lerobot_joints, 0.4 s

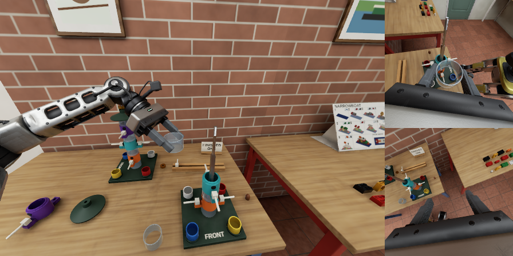R joints 143 74 -88 120 -66 97 33, 342 -267 437, 54 20 -82, 35 -94 0, 79. L joints 82 75 -63 108 -45 76 -51, 392 207 309, 4 -78 -62, -100 -6 0, 55. Torso joints 314. Base. Camera 125 37 500, 83 36 -43, 40 -92 0
{"right_j1.pos": 143.5, "right_j2.pos": 73.7, "right_j3.pos": -87.9, "right_j4.pos": 119.8, "right_j5.pos": -66.2, "right_j6.pos": 97.0, "right_j7.pos": 33.0, "right_grip.pos": 71, "left_j1.pos": 82.3, "left_j2.pos": 74.9, "left_j3.pos": -63.4, "left_j4.pos": 108.4, "left_j5.pos": -45.4, "left_j6.pos": 75.7, "left_j7.pos": -51.2, "left_grip.pos": 50, "t1.pos": 314.2, "forward.pos": 0.0, "left.pos": 0.0, "turn_left.pos": 0.0}

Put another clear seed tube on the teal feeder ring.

{"right_j1.pos": 143.5, "right_j2.pos": 73.7, "right_j3.pos": -87.9, "right_j4.pos": 119.8, "right_j5.pos": -66.2, "right_j6.pos": 97.0, "right_j7.pos": 33.1, "right_grip.pos": 71, "left_j1.pos": 93.6, "left_j2.pos": 56.6, "left_j3.pos": -59.7, "left_j4.pos": 97.7, "left_j5.pos": -47.0, "left_j6.pos": 82.9, "left_j7.pos": -38.7, "left_grip.pos": 47, "t1.pos": 314.2, "forward.pos": 0.0, "left.pos": 0.0, "turn_left.pos": 0.0}
